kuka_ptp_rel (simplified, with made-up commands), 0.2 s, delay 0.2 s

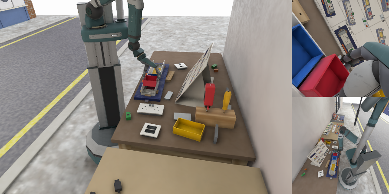R joints -48 55 132 -47 -25, 337 304 91, 24 -10 -96, 39 92 0, 83, tips 15 -2 125, 23 98 126, 6 93 126. Torso joints 865. Base. Camera 1468 58 688, -83 15 -54, 20 98 -3

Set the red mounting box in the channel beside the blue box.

PTP_REL {A1 0.03, A2 0.64, A3 -0.25, A4 -0.59, A5 -0.03}
GRIP(68.1)
